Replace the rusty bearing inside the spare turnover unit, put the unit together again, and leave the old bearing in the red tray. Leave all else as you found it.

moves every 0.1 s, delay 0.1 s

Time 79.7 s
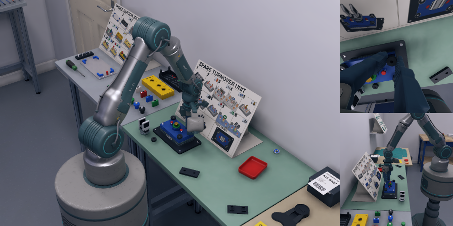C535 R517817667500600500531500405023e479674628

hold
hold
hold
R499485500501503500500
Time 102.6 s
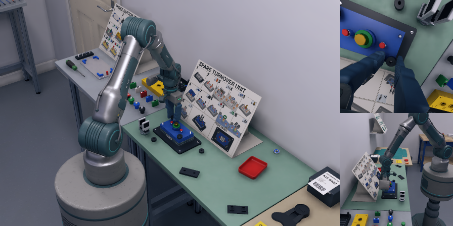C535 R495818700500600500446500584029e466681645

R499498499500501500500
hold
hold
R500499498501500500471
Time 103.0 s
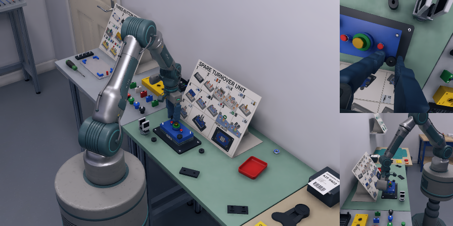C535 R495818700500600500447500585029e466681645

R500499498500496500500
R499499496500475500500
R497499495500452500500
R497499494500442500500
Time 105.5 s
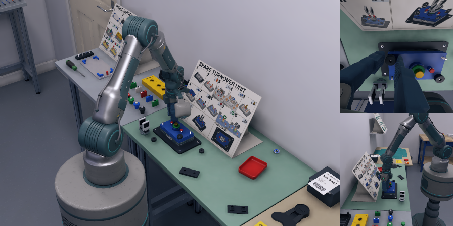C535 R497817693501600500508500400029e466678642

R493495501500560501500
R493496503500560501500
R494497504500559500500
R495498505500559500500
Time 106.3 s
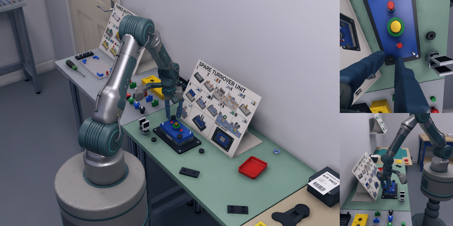C535 R493816698500600499401500514029e465679644

R504502504501560500500
R505502502500556500500
R504501501500535499500
R501499500501512499500
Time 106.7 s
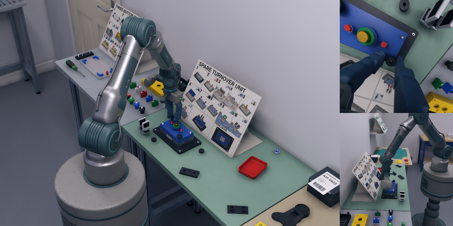C535 R495818700500600499444500583029e466681646

hold
hold
R500499498500499500471
R500499498500496500500
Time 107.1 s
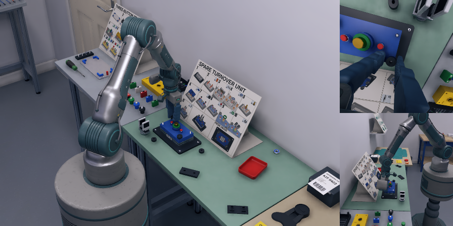C535 R495818700500600500447500585029e466681645

R499499496500475500500
R497498495500453500500
R497498493500442501500
R498498493500440501500
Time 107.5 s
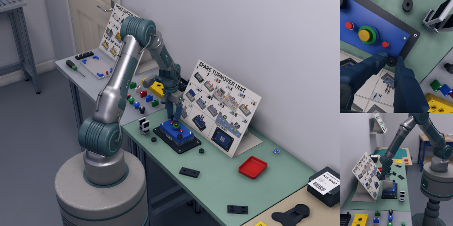C535 R494818699500600500414500552022e466680644

R499498493499440500500
R500498493499440499500
R501498493499441499500
R502498494500441500500
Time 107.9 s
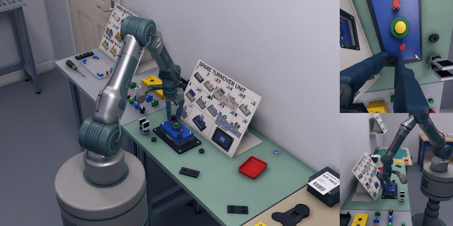C535 R494818696500600500406500465022e466679643

R503498495500440500500
R504498495500440499500
R504498496500440499500
R504498497500440499500
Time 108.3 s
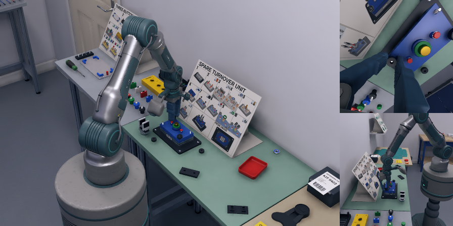C535 R496818695499600500469500405022e467679643

R504498499501441499500
R504498499501445500500
R502498499501465500500
R500498498501487500500
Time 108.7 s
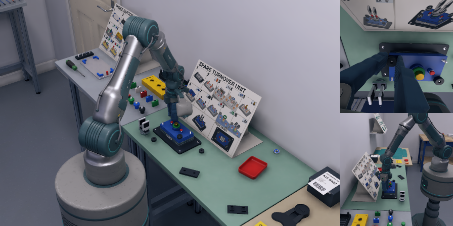C535 R498818695500600499549500413022e468679643

hold
R499498498500500500500
hold
hold
R499498497500501500510
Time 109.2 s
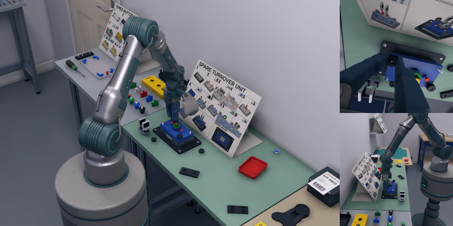C535 R498818695500600500553500415022e468679643

R499498496500505500507
R497497495500525500500
R496496496500547500500
R494496498500558500500
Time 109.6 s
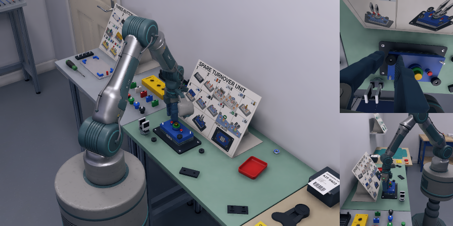C535 R497817694500600500519500402029e467678642

R493495499500560500500
R492495501500560500500
R493496502500560500500
R494497504500560500500
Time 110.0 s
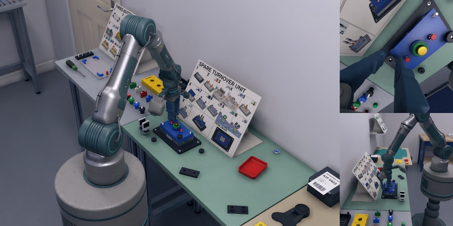C535 R494816694500600500435500424029e465677642

R496498505500559500500
R497500506500559500500
R499502506501560500500
R500503506501560500500
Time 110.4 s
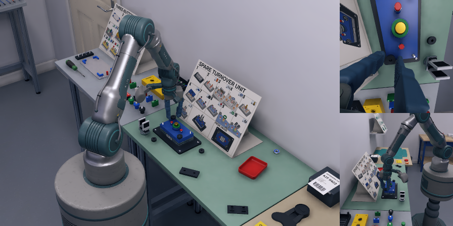C535 R493816697500600499400500503029e465678644

R502502505501559500500
R504502504500559500500
R505502503500556500500
R504501501501535499500
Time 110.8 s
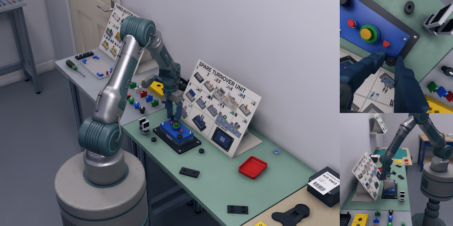C535 R495818700499600499438500579029e466681645

R501499499501512499500
hold
hold
R500499499500499500471
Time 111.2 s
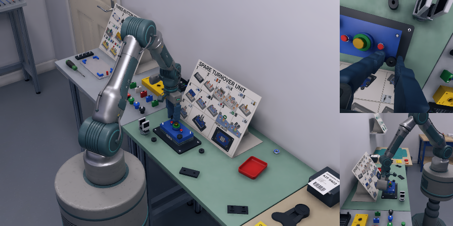C535 R495818700500600500447500585029e466681645

R500499498500496500500
R499498496500475500500
R497498495500453500500
R497498494500442501500
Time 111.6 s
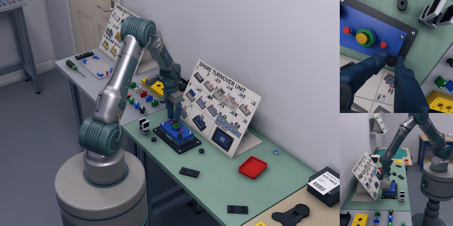C535 R494818699500600500421500561022e466680645

R498498493500440501500
R499498493500440500500
R500498493499440500500
R501498493499441499500
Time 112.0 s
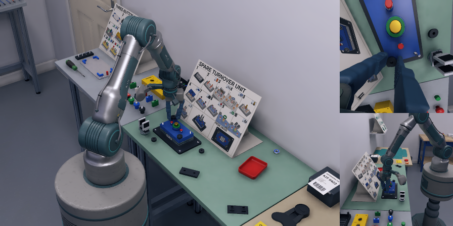C535 R494818696499600500403500476022e466679644

R502498494500441499500
R503498495500440500500
R504498495500440499500
R504498496500440499500
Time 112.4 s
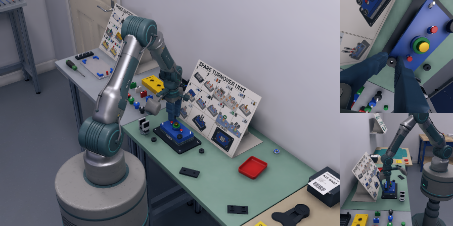C535 R496818695499600500458500409022e467679643

R504498497500440499500
R504498499500441500500
R504498499500445500500
R502498499501465500500
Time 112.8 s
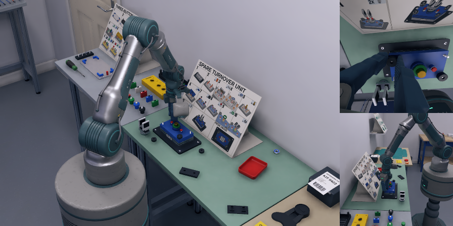C535 R498818695500600499542499409022e468679643

R500498498501487500500
hold
hold
R499498497500500500510
R499498496500504500507
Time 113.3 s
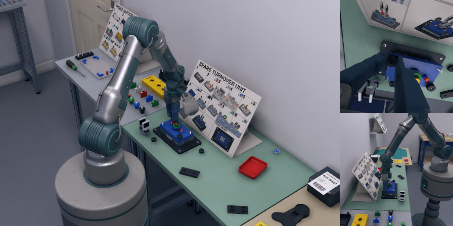C535 R499818695500600500553500415022e468679643

R497497494500525500500
R495496496501548500500
R493496498500558500500
R493496499500560500500
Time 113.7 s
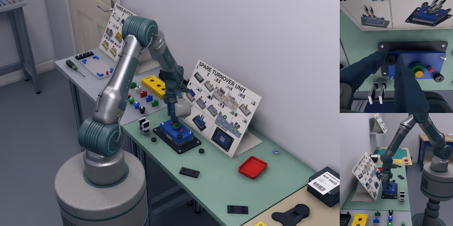C535 R497817693500600500508500400029e467678642

R493496501500560500500
R493496503500560500500
R494497504500560500500
R496498505500559500500
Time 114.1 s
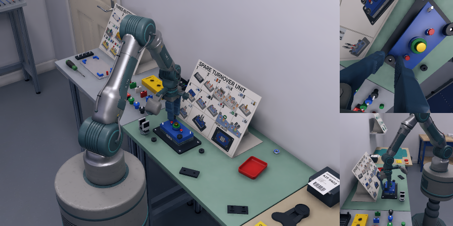C535 R494816695501600500427500432029e465677642

R497500506500559500500
R499501506500560500500
R500502506501560500500
R502502505501559500500
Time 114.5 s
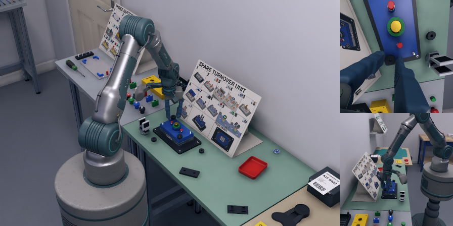C535 R493816698500600499401500515029e465679644

R504502504501559500500
R505501503501556499500
R504500501501535499500
R501499499500512500500
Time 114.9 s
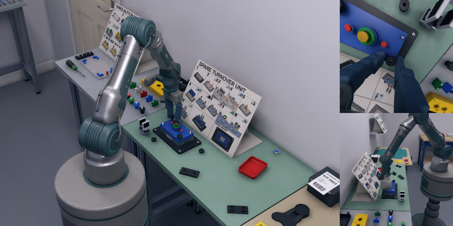C535 R495818700500600500444500583029e466680645

hold
hold
R500499499501499500471
R500499498501496500500
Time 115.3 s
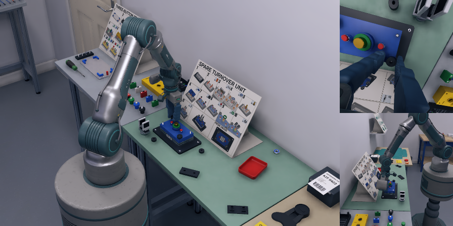C535 R495818700500600499447500585029e466681645

R499499496500475500500
R497498495500453500500
R497498494500442500500
R498498493500440500500
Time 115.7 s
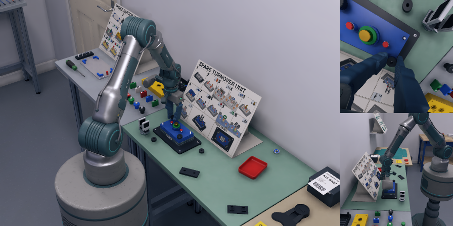C535 R494818698500600500415500552022e466680644

R499498493500440500500
R500498493499440500500
R501498493499440499500
R502498494500440499500
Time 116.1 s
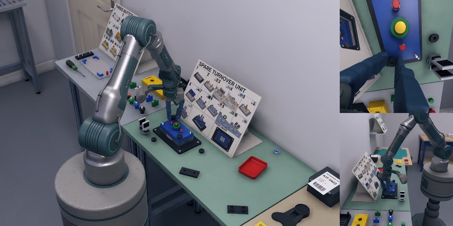C535 R494818696499600500406500465022e466679643

R503498495500441499500
R503498495500441499500
R504498496500440499500
R504498497500440500500
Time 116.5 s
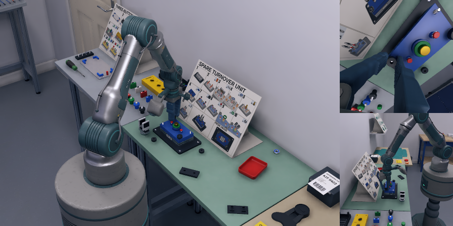C535 R496818695500600500468500405022e467679643

R504498499500440500500
R504498499500445500500
R502498499501465500500
hold
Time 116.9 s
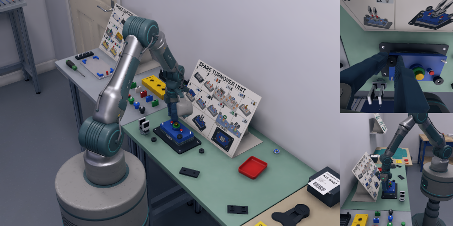C535 R498818695500600499549500413022e468679643

hold
R498498498500500500500
hold
hold
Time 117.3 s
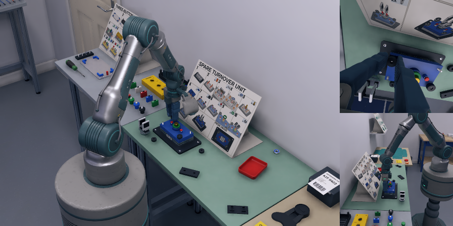C535 R499818695500600500553500415022e468679643

R499498497500500500510
R499498496500504500507
R497497494500525500500
R494496493500548500500
R492494494500559500500
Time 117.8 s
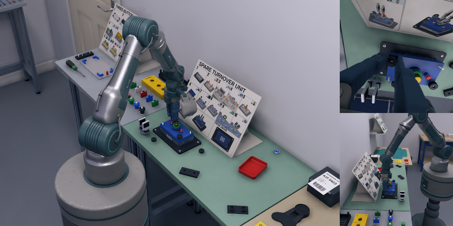C535 R498818695501600500531500405022e467678642

R492494497500561500500
R493497501500560500500
R494500504500560500500
R495500505500560500500
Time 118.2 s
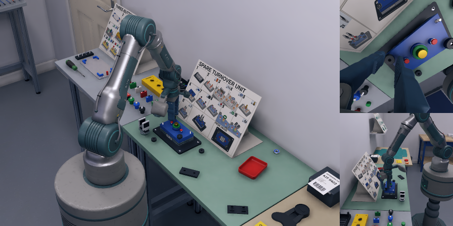C535 R495816694501600500444500417029e465677642

R496501505500559500500
R498502505501559500500
R500502505501555500500
R501500503501535500500
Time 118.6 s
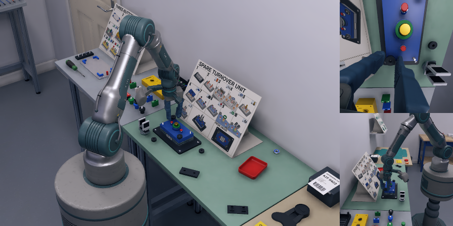C535 R493817697501600499400501491029e465679644

hold
hold
hold
R500499499500500500471
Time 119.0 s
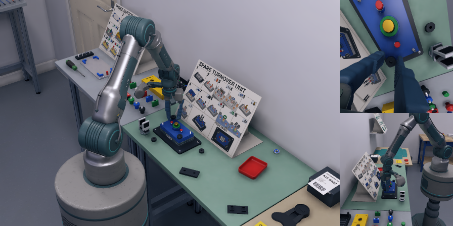C535 R494817697500600500401500512029e465679644

R501499499500496500500
R501499497500476500500
R501498494500455501500
R502498493500445500500
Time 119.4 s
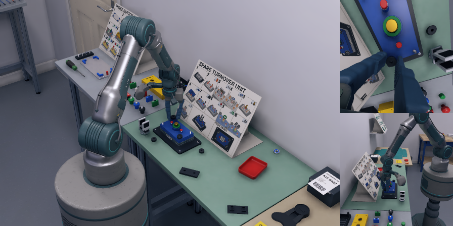C535 R494818697500600500401500488023e466679644

R502498494500442500500
R503498494500442500500
R504498495500443499500
R505498496500443499500
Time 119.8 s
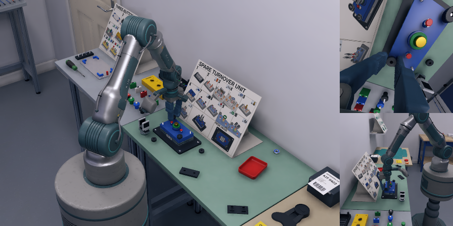C535 R495817695500600500444500417023e466678642

R505498498500443500500
R505497499500443500500
R504496499500447500500
R502497500500467499500
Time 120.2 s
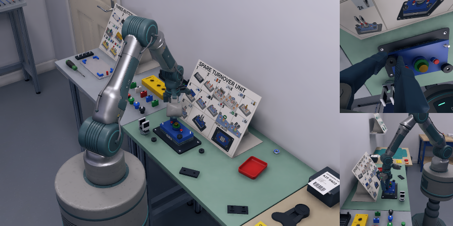C535 R498817694500600500526500403023e467678642

R500498499500488499500
hold
hold
R498488499500503501500
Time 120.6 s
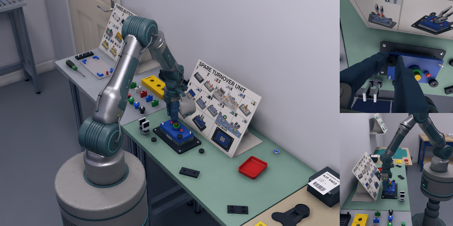C535 R498817695501600500545500411023e467678642

R496479502500509501500
R489481510500524500500
R481493519500538499500
R477508524500547500500
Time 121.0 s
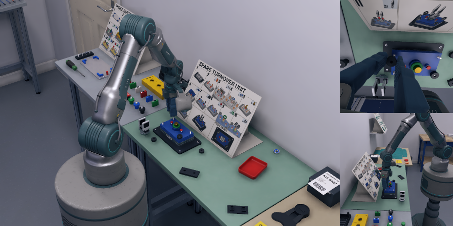C535 R495810697500600500521500402023e463676642

R476518525500550500500
R478525522501551500500
R481528519501550500500
R486531512501543501500
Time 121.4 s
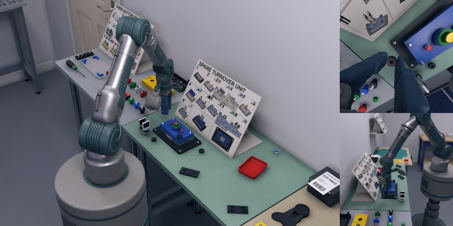C535 R485819708501600499449500414023e460684652

R492531507501534500500
R497523503501520500500
R499512500501508500500
R500503498
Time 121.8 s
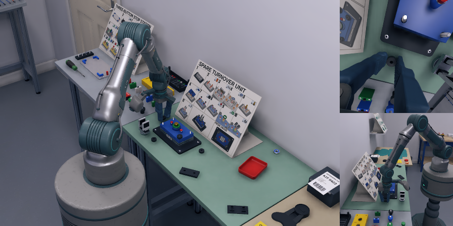C535 R482831712500600499418500443023e461691657

hold
hold
hold
R500499499500500500510
R500499499500500500506
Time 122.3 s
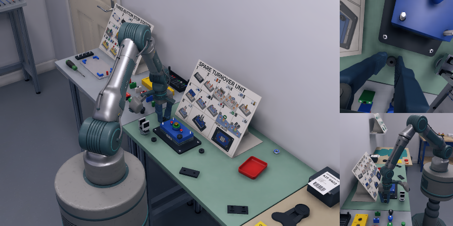C535 R482831711500600500418500443023e461691657

hold
hold
R500490498501502500500
R499473497501506500500
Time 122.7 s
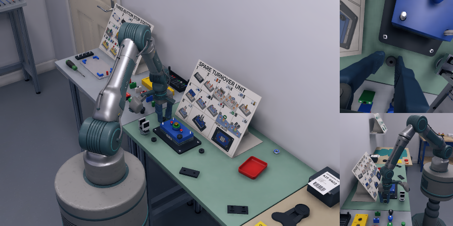C535 R482831711500600500417500444029e461691657

R500463493500520500500
R503464488500539500500
R507470485500551500500
R508474483500555500500
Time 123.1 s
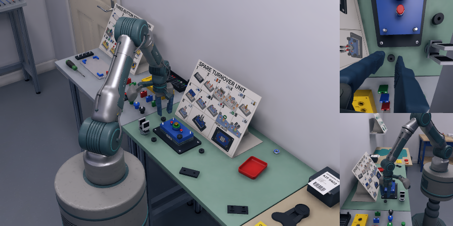C535 R483816707500600500400500491029e459680648

R509478480500556500500
R511482477500556500500
R512485475500556500500
R512488473500556500500
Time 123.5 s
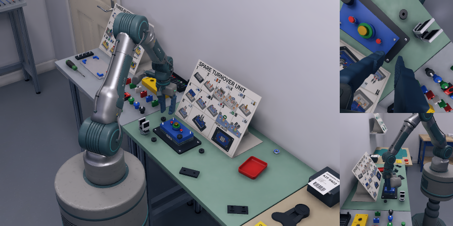C535 R488809698500600500427500568029e460674640

R512489473500555500500
R513491473500555500500
R513493473499555499500
R513495472499555499500
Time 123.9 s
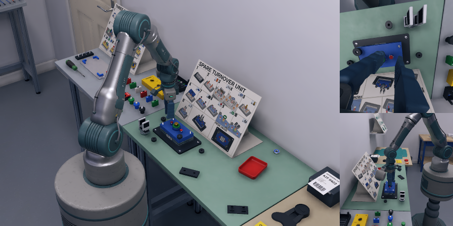C535 R493805687500600500502500600029e462669633

R513496471500556499500
R513497472500556499500
R512499472499555500500
R512501472499555500500
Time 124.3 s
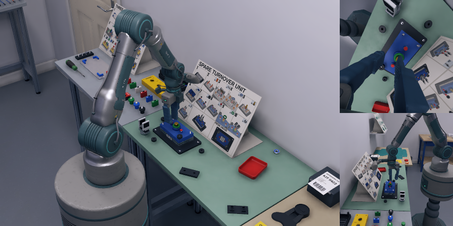C535 R499805675499600500575500566029e464666626

R513503472499555499500
R512506473499555499500
R511510474499555499500
R511512476499555499500
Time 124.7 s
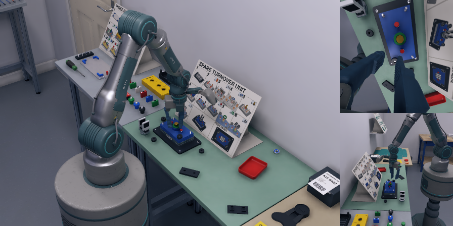C535 R504807664500600501599500488029e468665622

R508510481499543499500
R504504491499521500500
R500500497
hold
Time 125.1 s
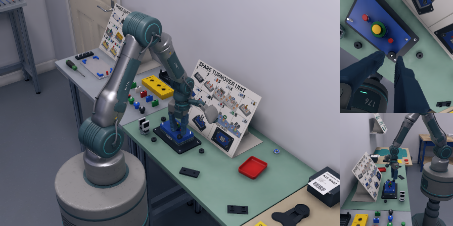C535 R507810659499600500587500450029e471666621

R499499499500499499500
R499499500
hold
R500503500
